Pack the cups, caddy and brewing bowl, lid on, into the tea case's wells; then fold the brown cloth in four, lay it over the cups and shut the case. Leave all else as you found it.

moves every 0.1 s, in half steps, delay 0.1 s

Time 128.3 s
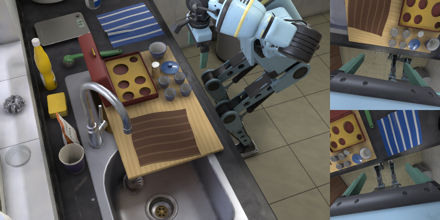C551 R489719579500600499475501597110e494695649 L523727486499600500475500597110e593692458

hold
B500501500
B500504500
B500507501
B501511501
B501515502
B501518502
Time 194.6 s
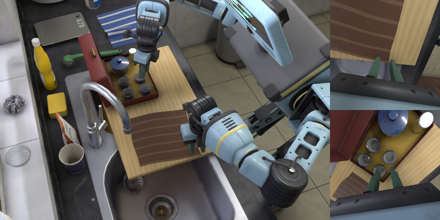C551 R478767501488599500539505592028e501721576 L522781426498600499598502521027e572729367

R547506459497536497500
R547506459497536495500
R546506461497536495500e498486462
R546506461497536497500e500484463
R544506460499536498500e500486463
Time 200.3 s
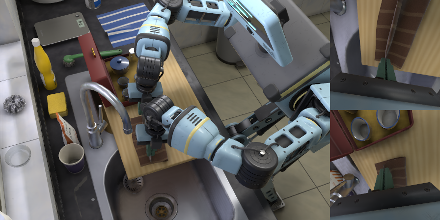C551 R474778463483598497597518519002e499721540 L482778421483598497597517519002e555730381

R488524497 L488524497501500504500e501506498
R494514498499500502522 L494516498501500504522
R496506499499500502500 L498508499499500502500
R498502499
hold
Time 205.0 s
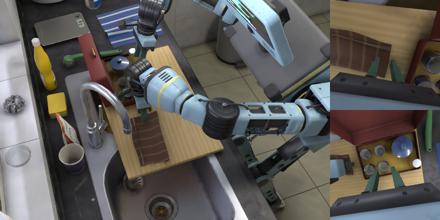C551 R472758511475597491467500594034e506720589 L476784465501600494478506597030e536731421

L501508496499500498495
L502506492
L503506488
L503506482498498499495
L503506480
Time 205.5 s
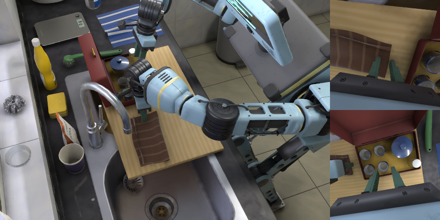C551 R472758512476597491467500594034e506720589 L476784465501600495479505598026e537732420

L503506480496500499495
L502506484
L501506488499500498495
hold
L502506494498500499496
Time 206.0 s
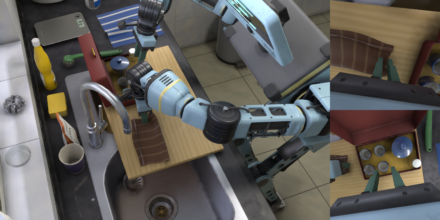C551 R472758512476597491467500594034e506720589 L477784462501600495478505598013e537732418

hold
L500506500498500499497
hold
L499506502501500498497
hold
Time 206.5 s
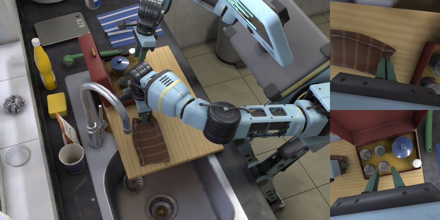C551 R472758511476597491467500594034e506720589 L477784461501600494478507597003e537731418

hold
L499506502500500500505
L500502500500500500490
L503482490501500502500
L505456476501500504500
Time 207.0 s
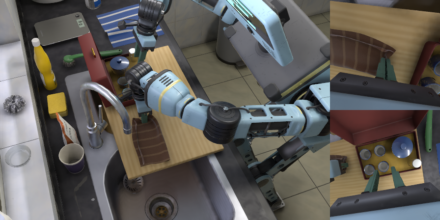C551 R472758511476597491467500594034e506720589 L477784461501600494478507597002e537731418

L508438455500500506500
L513436437502502509500
L516450419502502509500e537472421
L519468410502500509500e540482418
L520492406502500509500e544494415
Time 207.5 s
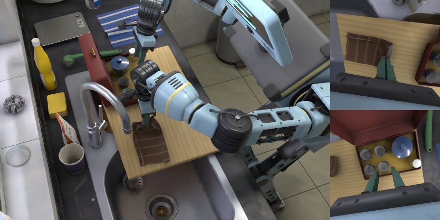C551 R472758511476597491467500594034e506720589 L480770448494600495478504598002e543724403

R499500496 L518510407502500509500e545504419
R503504474 L517534417502500509500
R508510450501502498500 L515550431502500509500
R511514424499504498500 L510550451500500506500
R514516406497504497500e478486421 L506538471
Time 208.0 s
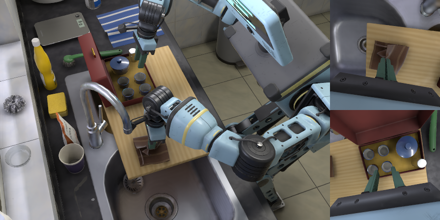C551 R473759506476597491468500595034e504720584 L485775425486599496478501598002e555727382

R516518399497504497500 L504524487499500502500
R515516400497504497500 L502514494501500502522
R514518398497504497500 L501506498
R514518398496504499500 L503502497
R516518399498504499500 L515496490
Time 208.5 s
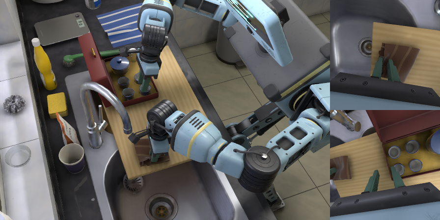C551 R476764480479597490472504596034e499718561 L486781420483599497478500598022e558731378

R516518399497504497500 L531492484
R516520399497506497500e509506407 L550488491
R515526402497506497500e514510406 L563480503500500500540
R514534413e515518417 L566456500500500500540
R510540426498502499500e514526429 L563432484500500500540
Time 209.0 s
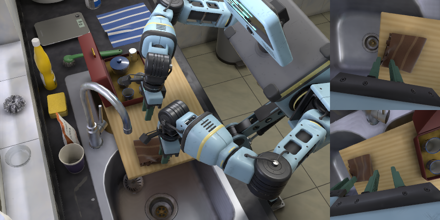C551 R480769452481598489477506597034e500720535 L496778419483598497478500598026e564729372

R506534448498502499500e511520451 L557424460498500499540
R505526468 L551430444499500498540e561472469
R503516482 L540444445501500498540
R501508488 L528456458
R499504496498500499500 L517478478
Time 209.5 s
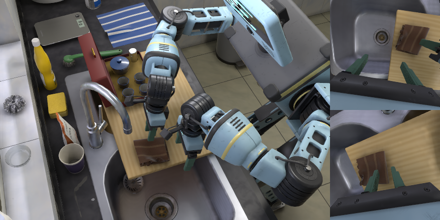C551 R482777439481598489478507597034e503725522 L510761409482598496478500598098e579722364

L507492491
hold
L498500499
hold
hold
R500504500500502500500
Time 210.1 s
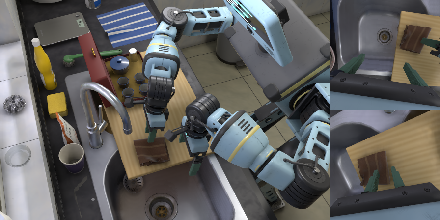C551 R482778439482598488478508597034e503725522 L513758406483598496478500598110e582722363

R501522496500508500500
R504538493500514500500
R504538493500512500500
R501526496
R498516499
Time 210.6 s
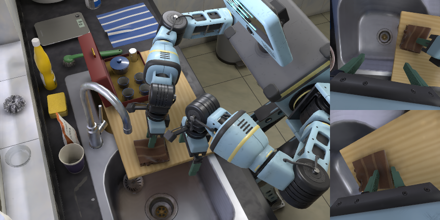C551 R483785438481598489486508599034e503728520 L512758406483598496478500598110e582722363

R498510499
hold
R498508499500500500495
R499508496
R501508488
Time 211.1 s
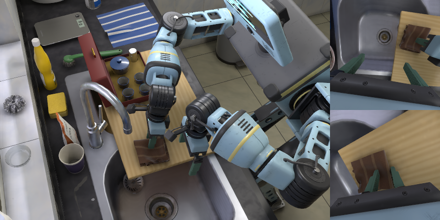C551 R483785438480598490486507599030e503729520 L513758406483598496478500598110e581722363

R503506482498498499495
R504506478
R503506480498500499495
R503506482
R501504488498500499495
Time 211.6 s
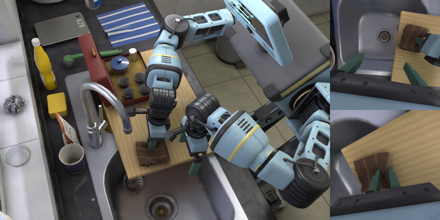C551 R483785435480598490486507599021e505729516 L513758406483598496478500598110e581722363

hold
R501504496500500500495
hold
R500506500500500500497
hold
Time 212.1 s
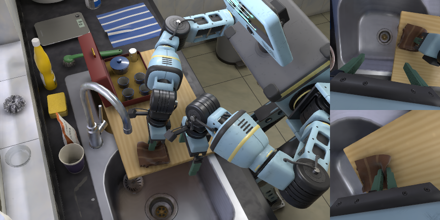C551 R484785433480597489486508599009e505729515 L513758406483598496478500598110e582722363

R498506501500500500497
hold
hold
hold
R498506501500500500497
hold
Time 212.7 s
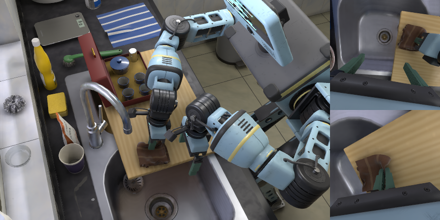C551 R484785433480597489486508599003e505729515 L513758406483598496478500598110e582722363

hold
R500480500
R499450502
R498426506
R497416520502498501500
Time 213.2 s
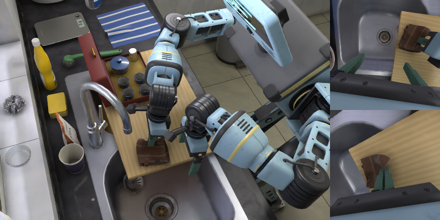C551 R483778433480597489486508599003e506727516 L512758406483598496478500598110e581722363

R493422548504492499500
R488434573506486500500
R484448593508482500500
R484458601510482501500
R481466605508484500500
